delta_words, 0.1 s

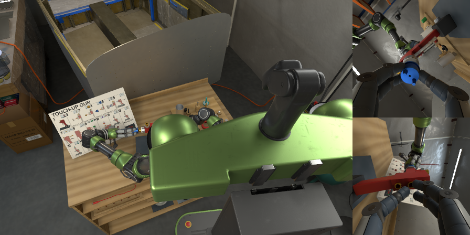R -68 1016 722, -99 0 -13, 0 -100 0, 4, tips 0 -11 146, 12 10 147, -12 10 147. L -242 1017 696, 99 -1 13, -9 69 72, 19, tips 0 18 144, 12 -18 146, -12 -18 146. Base. Camera 2066, -1 79 61, 100 1 0

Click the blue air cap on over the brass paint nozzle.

R open 1t500499500i500500500m500500500 L right 5 close 15t500477489i500523490m500522490 B500500500
